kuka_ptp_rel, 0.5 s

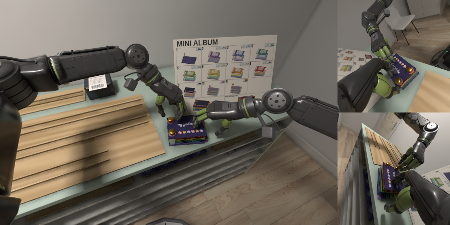R joints 77 56 -83 109 112 -44 -39, 439 -96 849, 7 26 -96, 18 95 26, 67, tips 15 6 124, 23 88 125, 6 87 125, -10 40 66, -21 39 59. L joints 98 33 -97 89 125 -60 -46, 460 39 884, -6 -1 -100, 8 100 -1, 34, tips 15 -22 124, 24 -71 125, 6 -71 125, -10 -40 65, -21 -39 59. Torso joints 297. Base. Head 6 46. Camera 99 8 1267, 70 7 -72, 10 -100 0

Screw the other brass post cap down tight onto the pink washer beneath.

R: GRIP(52.3)
L: PTP_REL {A1 0.99, A2 0.12, A3 0.88, A4 0.13, A5 0.30, A6 -1.04, A7 1.10}
L: GRIP(33.6)
